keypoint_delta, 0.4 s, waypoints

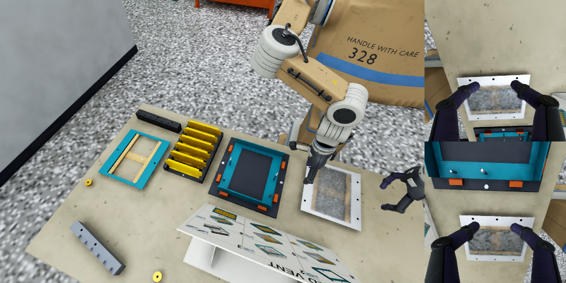R 318 641 316, 8 100 -3, 37 0 93, 55, tips 0 -36 146, 0 35 146. L 536 638 230, -8 100 3, -37 0 -93, 54, tips 0 36 146, 0 -35 146. Base. Camera 740, 0 82 57, 100 1 0

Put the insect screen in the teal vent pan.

R501508500497500496500501504t500500500i500500500 L500508500498499495502500504t500500500i500500500
